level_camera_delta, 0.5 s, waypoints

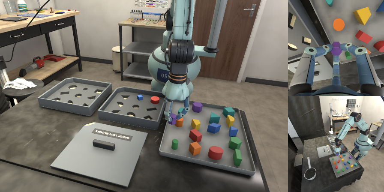R 122 437 595, 0 100 -2, 42 -1 -91, 23, tips 0 -18 146, 17 10 146, -17 10 146. Base. Camera 1280, 1 51 86, 100 -3 0

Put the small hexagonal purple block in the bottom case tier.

R384487620500540500485t500508496i489494495m511494495 B500500500
